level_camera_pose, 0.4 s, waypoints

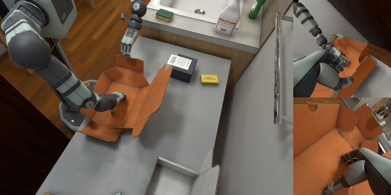R -144 758 440, 0 100 0, 38 0 92, 80, tips 13 -7 104, 18 85 105, 4 86 105, -11 85 102. L -93 617 655, -5 99 -13, 41 14 90, 28, tips 13 -19 104, 17 -61 105, 3 -59 105, -11 -59 102. Base. Camera 773, 0 84 54, 100 0 0
R464690360500600500538500592080t500500500i500500500m500500500r500500500 L477654414495599487541514590028t500500500i500500500m500500500r500500500 B500500500

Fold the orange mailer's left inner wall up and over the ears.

R463692359497600496538504592077m500495502 L477653414494599488541514590061t500517501i500484500m500483500r500483500
